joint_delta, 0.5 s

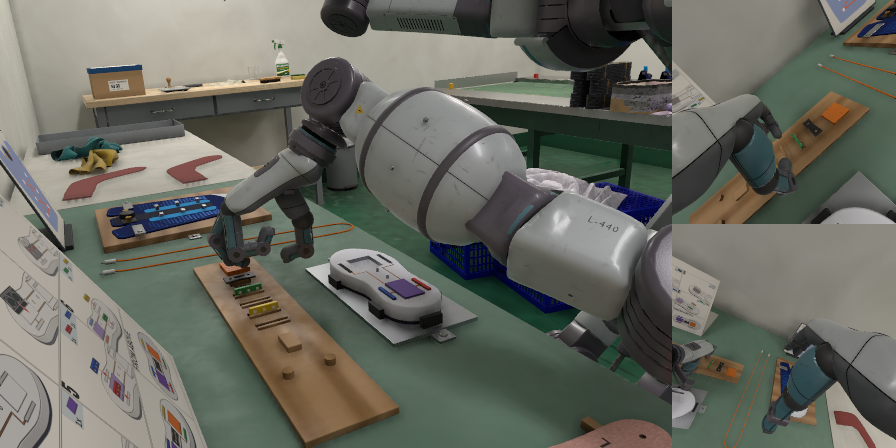R joints 126 48 -56 118 -105 107 -119, 654 -171 439, 0 0 -100, 100 0 0, 119, tips 21 -14 152, 30 130 154, 6 130 155. L joints 80 33 -53 115 30 -92 56, 733 57 57, 1 -1 -100, -100 4 -1, 24, tips 24 -27 133, 25 -89 135, 9 -54 92. Torso joints 378. Camera 795 776 351, -21 -92 -32, -97 24 -7

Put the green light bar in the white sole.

R500500500500500499500500 L507431483439410418606501t500500500i500500500m500500500
